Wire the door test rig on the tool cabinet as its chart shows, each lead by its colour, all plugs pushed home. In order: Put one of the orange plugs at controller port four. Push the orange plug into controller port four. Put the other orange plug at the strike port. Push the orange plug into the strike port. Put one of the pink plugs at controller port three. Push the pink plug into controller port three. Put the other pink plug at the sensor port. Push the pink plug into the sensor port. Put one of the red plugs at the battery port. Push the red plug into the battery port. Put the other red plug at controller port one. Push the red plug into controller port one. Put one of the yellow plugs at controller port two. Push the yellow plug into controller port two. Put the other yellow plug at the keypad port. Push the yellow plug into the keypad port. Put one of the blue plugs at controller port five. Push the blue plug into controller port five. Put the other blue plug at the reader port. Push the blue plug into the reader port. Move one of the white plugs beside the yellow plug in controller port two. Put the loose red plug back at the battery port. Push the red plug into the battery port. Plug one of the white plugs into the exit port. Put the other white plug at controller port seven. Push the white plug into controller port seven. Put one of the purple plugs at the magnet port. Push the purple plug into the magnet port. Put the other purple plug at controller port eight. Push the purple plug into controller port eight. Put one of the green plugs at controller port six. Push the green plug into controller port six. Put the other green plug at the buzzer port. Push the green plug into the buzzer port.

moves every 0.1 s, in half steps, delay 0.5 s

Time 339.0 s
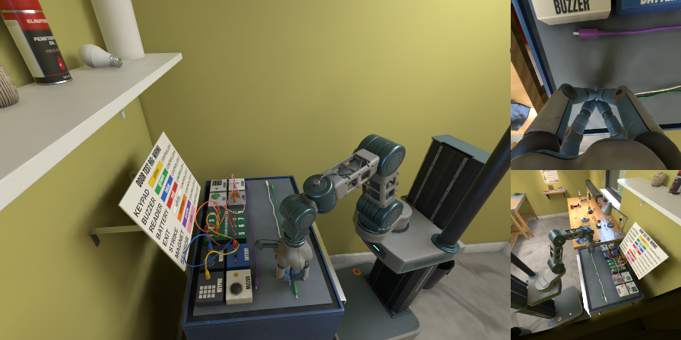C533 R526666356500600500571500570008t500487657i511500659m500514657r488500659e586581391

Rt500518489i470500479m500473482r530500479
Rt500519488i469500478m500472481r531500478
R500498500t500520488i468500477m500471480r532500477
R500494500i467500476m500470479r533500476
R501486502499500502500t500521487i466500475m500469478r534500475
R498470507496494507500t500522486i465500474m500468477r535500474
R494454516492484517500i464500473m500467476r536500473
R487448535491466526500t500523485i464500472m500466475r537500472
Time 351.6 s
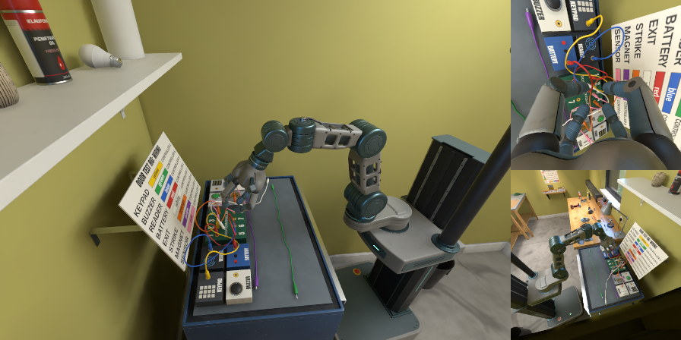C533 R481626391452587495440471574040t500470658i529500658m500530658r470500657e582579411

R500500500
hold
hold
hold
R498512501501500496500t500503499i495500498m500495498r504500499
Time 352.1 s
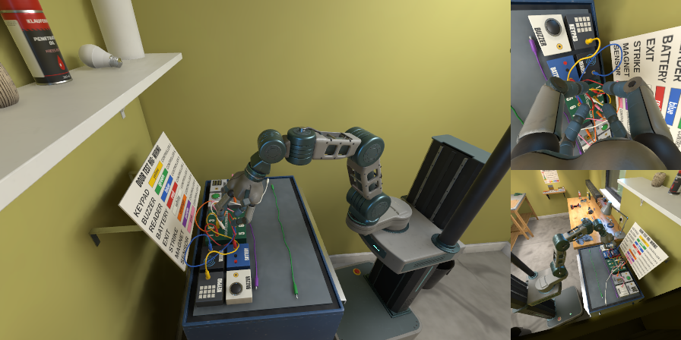C533 R480627381453588496443473577040t500470658i529500658m500530658r470500657e578581404

R498526501501498489500t500510496i485500494m500485494r514500495
R498546499501498481500t500504499i494500498m500494498r506500498
R498558499502500477500t500509496i486500494m500486494r514500494
R500564500502500477500t500499501i501500501m500500501r500500501
R502564499502500479500t500505498i492500497m500492497r508500497
R506560500501500483500t500494503i510500504m500511505r491500504
R506556498500500485500t500493504i509500504m500509504r491500504
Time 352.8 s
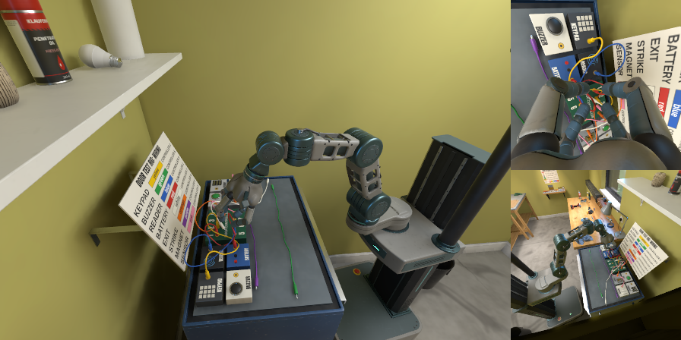C533 R480630381456590496441475577032t500474656i525500656m500525656r474500656e576582404

R504548499499498490500t500491504
R502542501t500494503
R502536501499500498500t500497501
R502532501
R501526502t500502499
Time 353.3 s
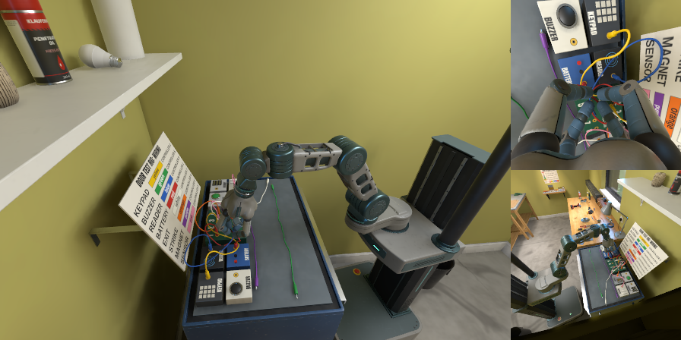C533 R480646381474597498437485577017t500480654i516500653m500517653r483500653e566588403

R502518501t500503499
R502508499500500500500t500503499
hold
hold
hold
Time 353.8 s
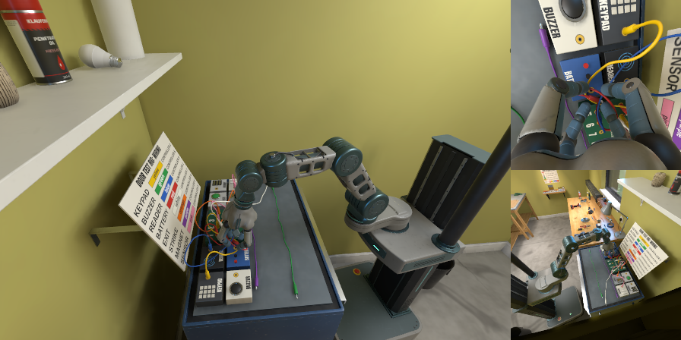C533 R482657381479598498436488576036t500470659i526500657m500526657r474500658e564589403

R500492500
R500484500
R500474500501500502500
R502466499
R504458499500500506500
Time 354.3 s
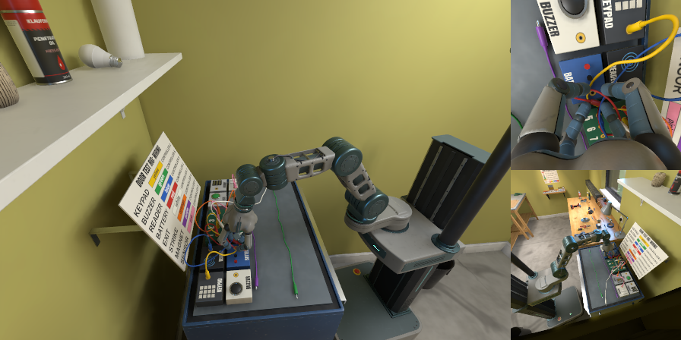C533 R482659381479598498436488576033t500473658i526500657m500526657r474500658e564589403

R506452498499500511500
R510450499499500513500
R510450499499500513500
R508462498501500510500
R506474498500500508500
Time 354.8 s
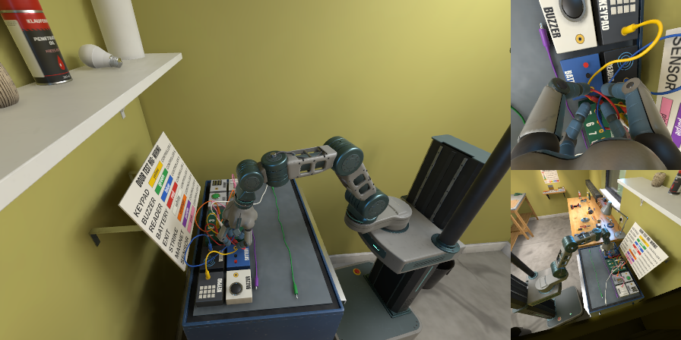C533 R482654381478598498437488576033t500473658i526500657m500526657r474500658e565589403

R502488499
hold
R500500500
hold
hold
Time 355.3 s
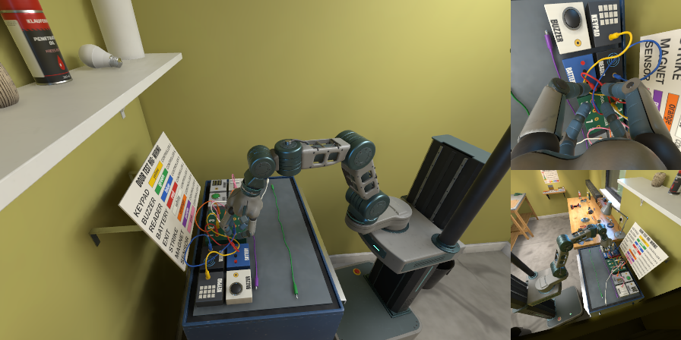C533 R484642380468595497438482576033t500473658i526500657m500526657r474500658e573584404

hold
hold
R490502503502494499500
R481506507504488501500
R472514510506484500500
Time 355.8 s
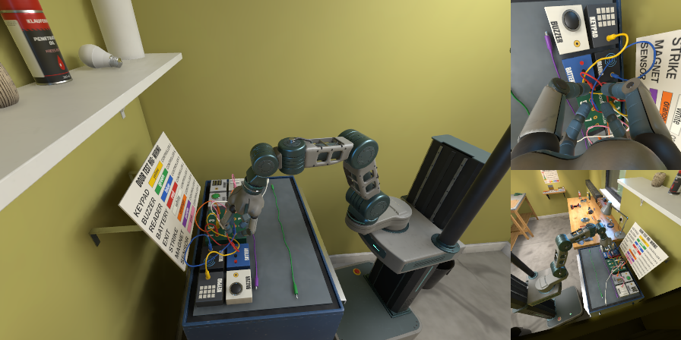C533 R484640380466594497438481576033t500473658i526500657m500526657r474500658e574583404

R469520509506482500500
R476526505504488501500
R484530502
R487532499
R487532499
R492526500
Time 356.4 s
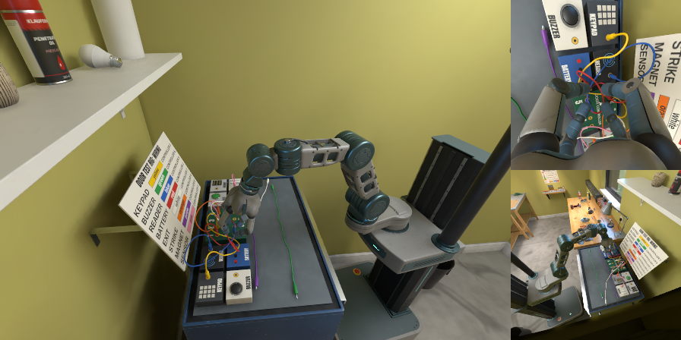C533 R481642381467594497433479571033t500473658i526500657m500526657r474500658e571585404

R494518500
hold
hold
hold
hold
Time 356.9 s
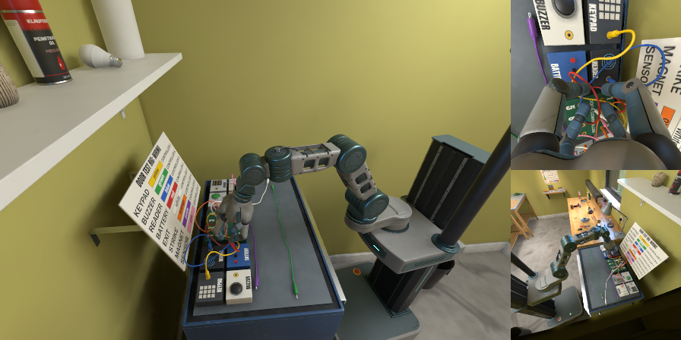C533 R476650382467594497429477567033t500473658i526500657m500526657r474500658e566588404

Rt500506500i495500500m500495500r505500500
hold
Rt500506500m500495500r505500500
Rt500506500i495500500m500495500r505500500
Rt500506500i495500500m500495500r505500500
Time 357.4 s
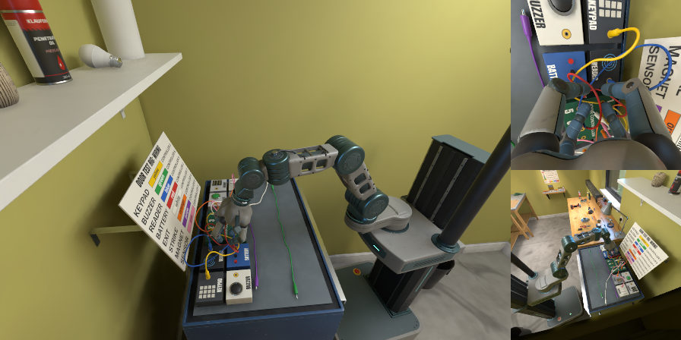C533 R475652382466594497430477567033t500473658i526500657m500526657r474500658e566588404

Rt500506500i495500500m500495500r505500500
Rt500506500i495500500m500495500r506500500
Rt500506500i495500500m500495500r505500500
Rt500506500i495500500m500495500r506500500
Rt500506500i495500500m500495500r506500500
